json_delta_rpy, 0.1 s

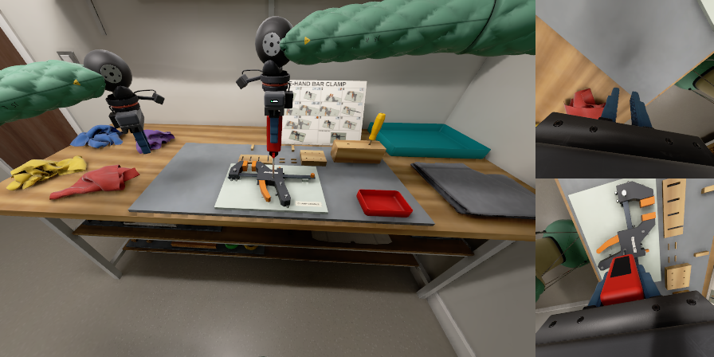R 624 15 212, 0 -1 -100, 100 1 0, 42. L 624 420 156, 0 0 -100, -87 -50 0, 21. Base. Head 3 38. Camera 145 8 435, 78 4 -63, 5 -100 0

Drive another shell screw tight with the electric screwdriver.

{"right": {"grip": 0.29}}
